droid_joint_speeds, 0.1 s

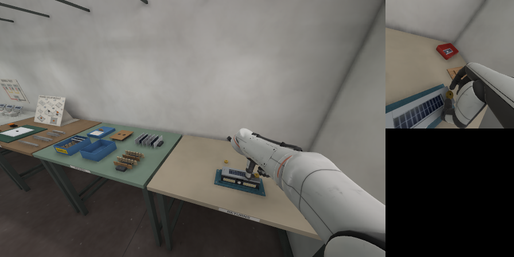R joints -5 -4 115 -62 71 65, 551 -79 61, 0 -4 -100, 47 -88 4, 17, tips 24 39 154, 25 93 156, 9 61 97, -14 58 85, -31 57 77. Torso joints 279. Base. Camera 31 170 576, 88 14 -45, 15 -99 0

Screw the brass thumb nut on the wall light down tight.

[0.42, -0.34, 0.32, 0.98, -1.23, -1.42, 0.89, 0.000, 0.000, 0.000, 0.000, 0.000, 0.000, 0.000, -0.001, 0.012, 0.001, -0.012, 0.027, 0.003, -0.007, 0.033, 0.000, 0.000, 0.000, 0.00]
